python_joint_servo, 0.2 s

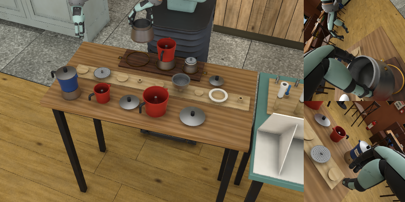R joints 34 98 -28 124 91 -58 49, 457 -337 971, 0 0 -100, 97 25 0, 24, tips 13 21 104, 18 57 105, 4 58 105. L joints 111 40 -84 116 96 -54 53, 375 -92 1017, 0 1 -100, -34 94 1, 71, tips 13 1 105, 18 -83 106, 3 -82 105. Torso joints 225. Base. Camera 1501 292 1788, -66 -20 -73, -28 96 -1
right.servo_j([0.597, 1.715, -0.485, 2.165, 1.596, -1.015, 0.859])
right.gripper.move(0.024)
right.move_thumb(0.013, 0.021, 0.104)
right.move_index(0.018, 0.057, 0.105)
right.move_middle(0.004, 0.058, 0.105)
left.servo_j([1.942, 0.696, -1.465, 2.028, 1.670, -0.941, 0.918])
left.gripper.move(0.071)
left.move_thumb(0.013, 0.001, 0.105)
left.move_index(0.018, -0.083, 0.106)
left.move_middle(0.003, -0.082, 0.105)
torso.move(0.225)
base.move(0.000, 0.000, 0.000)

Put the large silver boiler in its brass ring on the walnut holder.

right.servo_j([0.600, 1.712, -0.486, 2.166, 1.596, -1.019, 0.863])
right.move_index(0.018, 0.058, 0.105)
right.move_middle(0.004, 0.058, 0.106)
left.servo_j([1.877, 0.587, -1.505, 1.973, 1.511, -0.915, 0.990])
left.gripper.move(0.056)
left.move_thumb(0.013, -0.018, 0.106)
left.move_index(0.017, -0.072, 0.108)
left.move_middle(0.004, -0.073, 0.105)
